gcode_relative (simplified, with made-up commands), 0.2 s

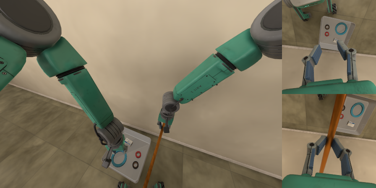R 426 -132 813, 0 0 -100, 42 91 0, 14. L 308 112 786, 0 0 -100, 0 100 0, 40. Base. Head 0 40. Camera 129 -1 1330, 76 0 -65, 0 -100 0

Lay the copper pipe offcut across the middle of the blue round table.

T1 G91 G1 X0.0 Y0.0 Z0.0 A0.0 B0.0 C0.0 S0.2
M100 (base) -0.5 0.0 0.1
